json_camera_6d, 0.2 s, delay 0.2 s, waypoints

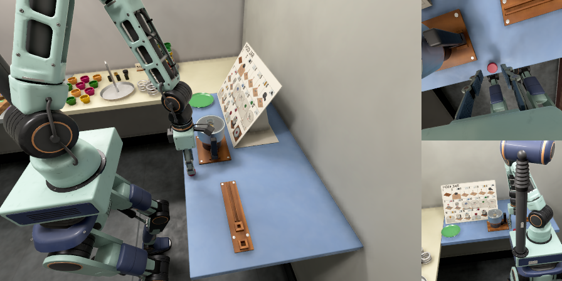R -76 83 731, 5 71 70, 14 69 -71, 52. Base. Camera 1435, -5 -71 -70
{"arm": {"position": [-0.076, 0.083, 0.731], "rotation": [0.989, -0.136, 0.065, 0.142, 0.692, -0.708], "gripper": 0.052}, "base": [0.000, 0.000, 0.000]}

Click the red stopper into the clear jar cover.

{"arm": {"position": [-0.075, 0.090, 0.738], "rotation": [0.989, -0.136, 0.065, 0.142, 0.692, -0.708], "gripper": 0.052}, "base": [0.000, 0.000, 0.000]}
